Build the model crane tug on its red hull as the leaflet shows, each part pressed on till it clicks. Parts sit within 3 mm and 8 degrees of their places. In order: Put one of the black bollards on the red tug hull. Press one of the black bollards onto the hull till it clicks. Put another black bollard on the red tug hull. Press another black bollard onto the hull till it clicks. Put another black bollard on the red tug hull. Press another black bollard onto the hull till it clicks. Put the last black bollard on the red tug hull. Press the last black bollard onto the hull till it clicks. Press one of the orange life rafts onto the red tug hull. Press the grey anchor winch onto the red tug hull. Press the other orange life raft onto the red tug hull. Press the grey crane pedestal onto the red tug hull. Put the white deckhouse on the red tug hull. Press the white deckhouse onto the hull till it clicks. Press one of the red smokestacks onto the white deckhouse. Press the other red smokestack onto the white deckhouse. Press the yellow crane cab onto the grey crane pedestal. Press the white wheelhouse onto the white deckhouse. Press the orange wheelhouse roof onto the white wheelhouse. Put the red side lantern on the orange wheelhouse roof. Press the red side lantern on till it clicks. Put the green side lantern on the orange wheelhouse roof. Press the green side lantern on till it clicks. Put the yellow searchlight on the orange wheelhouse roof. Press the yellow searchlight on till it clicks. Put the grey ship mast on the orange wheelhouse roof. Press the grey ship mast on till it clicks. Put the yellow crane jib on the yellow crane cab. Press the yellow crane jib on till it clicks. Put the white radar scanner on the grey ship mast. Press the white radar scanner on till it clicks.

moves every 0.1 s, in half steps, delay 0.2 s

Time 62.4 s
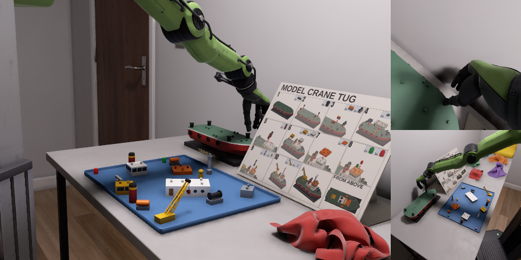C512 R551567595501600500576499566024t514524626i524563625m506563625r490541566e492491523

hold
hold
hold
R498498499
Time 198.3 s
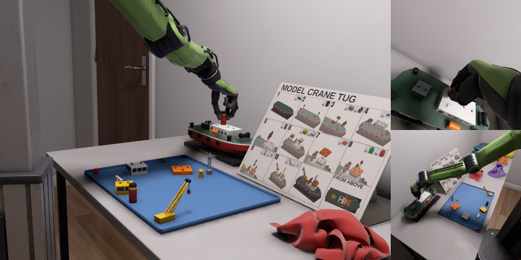C512 R527563611500600502588499547009t516536623i523558625m505561625r490543556e482498531

hold
hold
R501498499
Rt502519493i498491497m500489496
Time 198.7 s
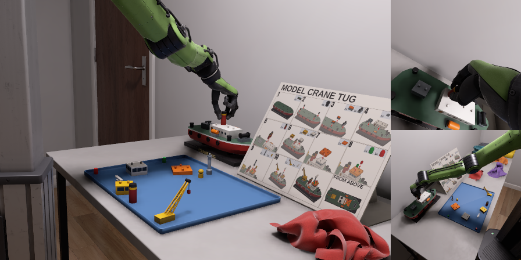C512 R527563611500600500588500547009t516535624i523558625m506561625r490543556e482498530

Rt501507498i499497499m500496499
Rt500499500i500501500m500501500
Rt500498500i500502500m500502500
Rt500497500i500503500m500503500
Rt499497500i500504500m500504500
Rt499494500i500506500m500505500r500498504
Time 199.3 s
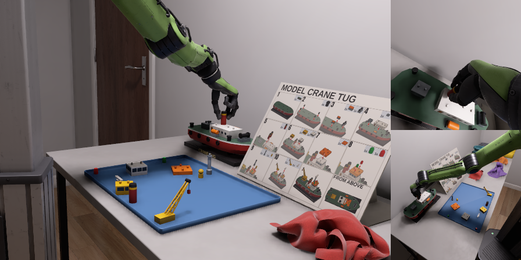C512 R527563611500600500588500547014t516532624i524561625m506562625r490543556e482498530

R497500503r500497506
Rr500497507
Rr500499506
R499496499
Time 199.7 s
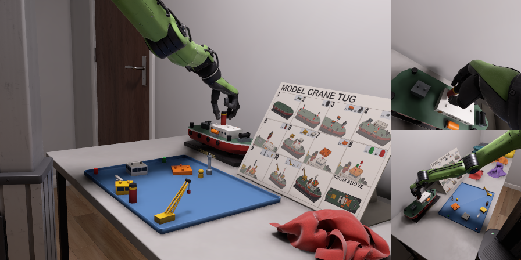C512 R527563611500600500588500547026t515527624i524567625m506568625r490540561e482498531

R499474499500500497500
R500452497499502496500r500500501
R493444484496500493500
R485454467494496489500r500500501
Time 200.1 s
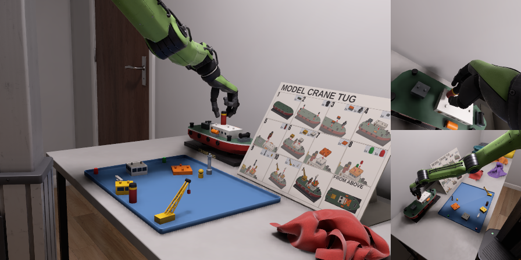C512 R527560611501600500589499546026t515526624i524567625m506568625r490540565e482498530

R480470458499486484500
R476482456503476483500
R469494455503468483500
R461500452501466484500
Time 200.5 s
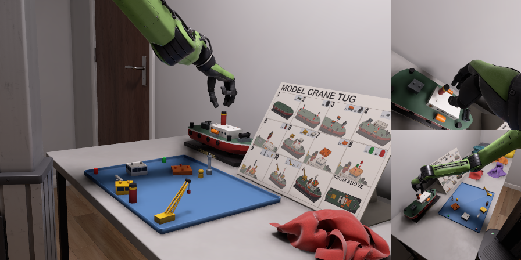C512 R524551604511599499585491552026t515526624i524567625m506568625r490540566e487501520

R452504449501466487500
R445506445501464490500
R441508440500464492500
R435508438497464494500
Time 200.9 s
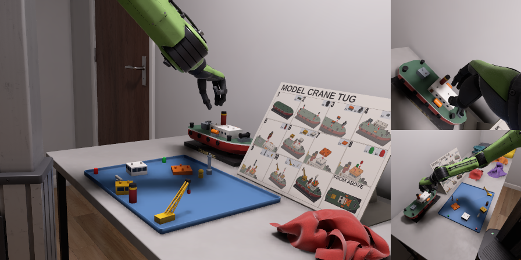C512 R516550594521598505568482571026t515526624i524567625m506568625r490540566e494504502

R428510433496464496500
R425510431493464499500
R424510426492464500500
R425510422492464503500
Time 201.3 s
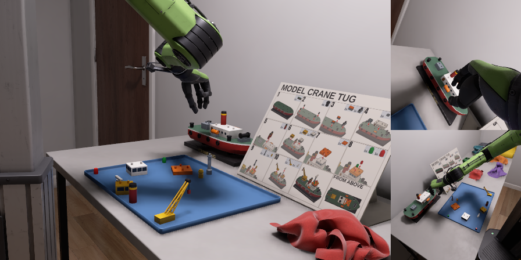C512 R503551580524597509547480586026t515526624i524567625m506568625r490540566e501500485

R424512418490466504500
R427510418489468506500
R430510415489470506500
R434508411487472507500
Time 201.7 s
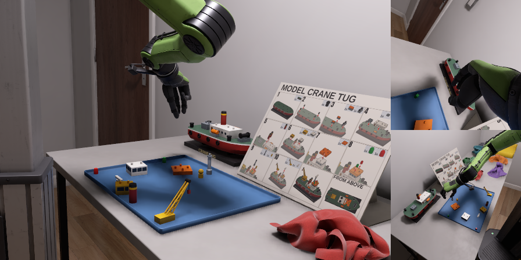C512 R488553564521597509523487596026t515526624i524567625m506568625r490540566e506493473

R437508408486474508500
R441506407486476508500
R447506404483478508500
R452504401482480507500
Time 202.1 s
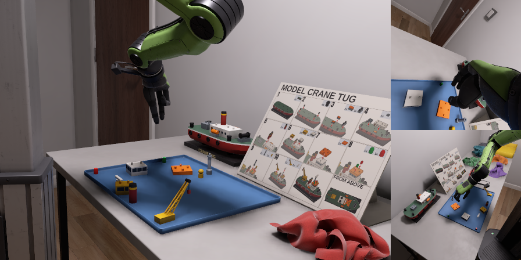C512 R474554546515599503504496600026t515526624i524567625m506568625r490540566e509486464

R456502399482482507500
R462502399482484507500
R468506400480486506500
R473510402482488507500
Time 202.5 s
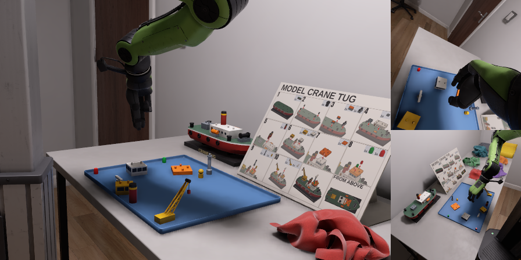C512 R464554526510599493490508599026t515526624i524567625m506568625r490540566e510480456

R476518422489492508500
R480524446496494510500
R487518473500498508500
R496506490
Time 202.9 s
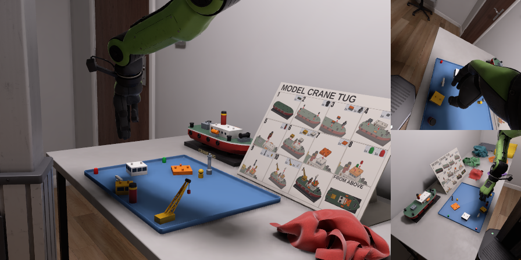C512 R457558507505599484481517597026t515526624i524567625m506568625r490540566e506475442

hold
hold
hold
B500500498
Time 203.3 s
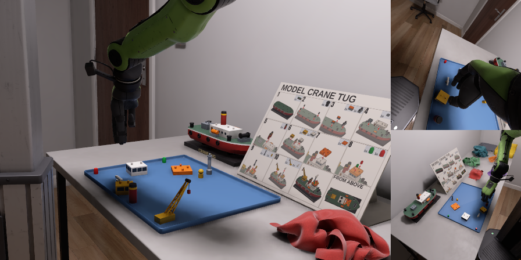C512 R457559506503599484480517597026t515526624i524567625m506568625r490540566e505475441

B500500489
B500500472
B501500454
B501500442
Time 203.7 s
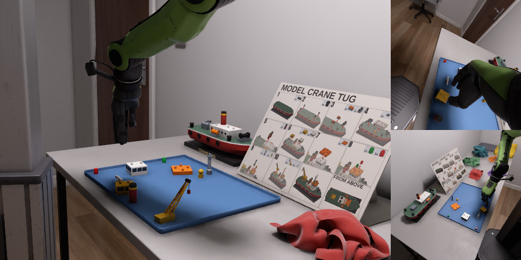C512 R457559505503599484482517597026t515526624i524567625m506568625r490540566e505474440

R500500497 B502500440
B502500447
B501500462
B501500481
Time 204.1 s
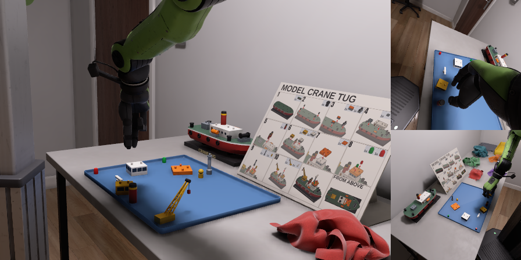C512 R464559495500599483498517599026t515526624i524567625m506568625r490540566e501474425

hold
hold
R501500503
hold
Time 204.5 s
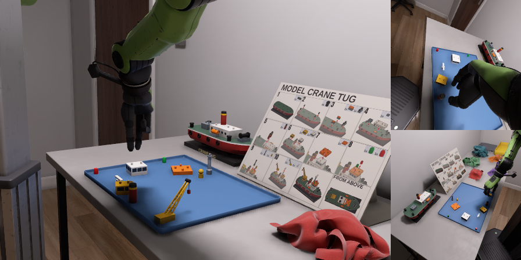C512 R466559492499599483503517599026t515526624i524567625m506568625r490540566e498474418

hold
R499530497506500501500
R499562497512502503500
R499584494518504502500
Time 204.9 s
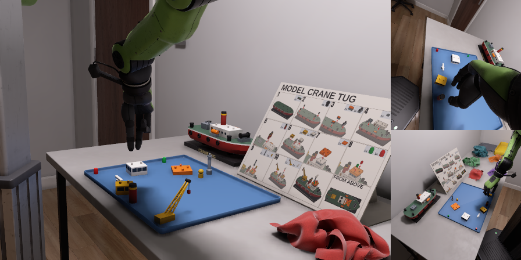C512 R466559492499599484503516599026t515526624i524567625m506568625r490540566e499474418

R497590493519502500500
R496582495515502498500
R497568498511504497500
R498548499
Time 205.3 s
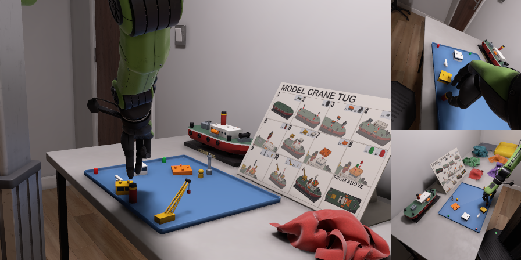C512 R465577491498600496504504600026t515526624i524567625m506568625r490540566e482484411

R498532499504502498500
R500516500
hold
R500500500
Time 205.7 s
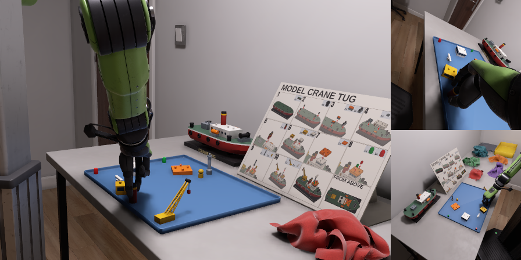C512 R465586491500600500506500600026t515526624i524567625m506568625r490540566e471491410

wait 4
R499498497
hold
R500500500500500500500
hold
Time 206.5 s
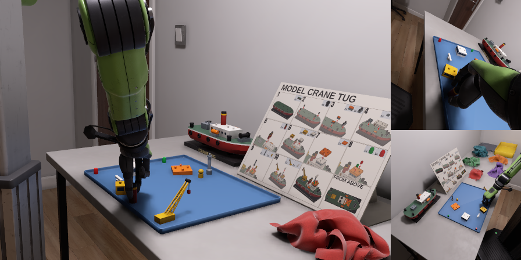C512 R465586491500600500506500600026t515526624i524567625m506568625r490540566e470492410

R500500500
Rt500504500i500495500m501495500
hold
Ri500495500m500495500
Rt500503500i500495500m500495500
Rt500503500i500495500m500495500
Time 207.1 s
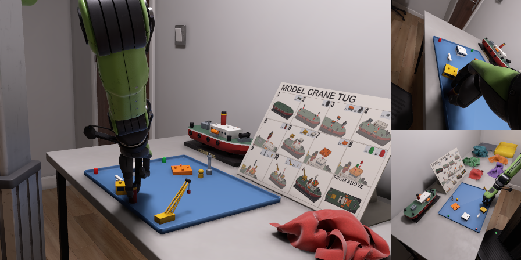C512 R465586491500600500506500600019t515529624i524563625m507564625r490540566e470492410

Ri500495500m500495500
Rt499498500i500495500m500500499
hold
Rt500506499i499498499m500496499r500500499
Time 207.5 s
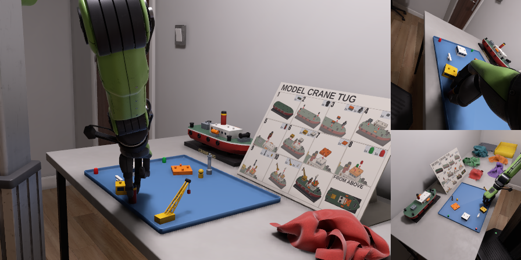C512 R465586491500600500506500600013t515530624i524558626m507560626r490540566e470492410

Rt501513497i499498498m500493498r500500497
Rt502511498i499499499m500495499
Rt501510497i499497499m499495498r500500497
R502486501500498500500t501510497i499496499m499494498r500500497
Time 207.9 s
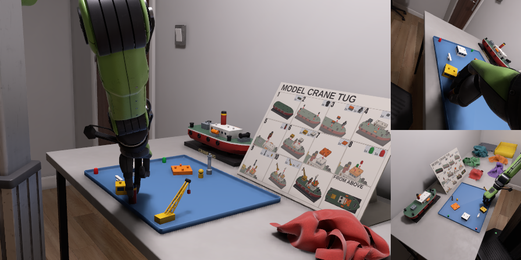C512 R465586491500600500506500600012t515531624i524557625m507559625r490540564e470492410

R502462504499494502500
R510442511503486502500m500494497r500500497
R521436523511476505500t500510497i499495498r500501497
R527442536516468508500
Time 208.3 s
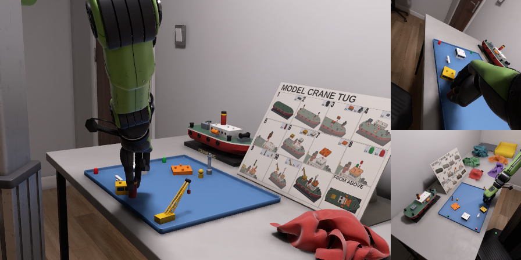C512 R465581492499600500503500600011t516532624i523557625m506559626r490540561e474489410

R532454543518466509500t500511497m500494497r500501498
R533462549517468511500t500513496m499493497r500501498
R533464556516468512500i499495498
R529466559515474514500r500501499
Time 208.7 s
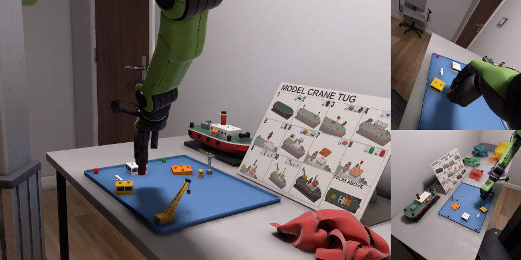C512 R471570499493599510481489598011t516532624i523557625m507559625r490541558e496478418

R524472555512484515500r500501499
R517480541508494510500i499494498m500492497
Rt501513496r500501499
hold
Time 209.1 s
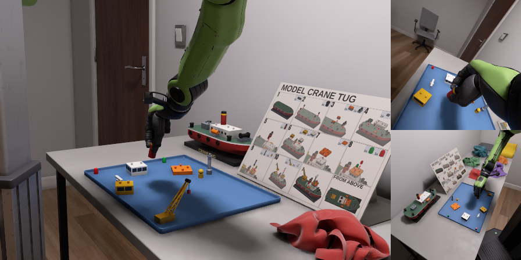C512 R476563511480597517468477592011t515532624i523557625m505559625r490542556e512470433

hold
hold
hold
hold
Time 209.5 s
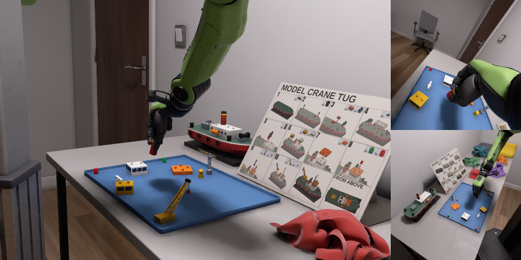C512 R477563512480596518468476592011t516532624i523557625m506558625r490543555e513470435

B502500507
B506500520
B511500535
R500500507 B516501547
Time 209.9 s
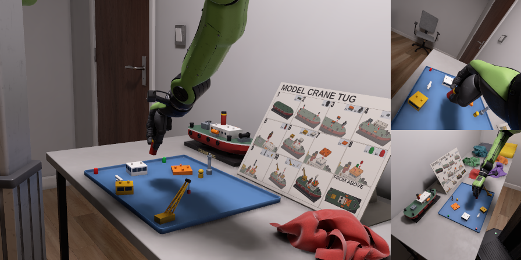C512 R476563514480596518467476591011t516532624i523557625m506558625r490543555e513470436

B519501558
B522501566
R497498500t500513496m500492496 B523501571
B525502576
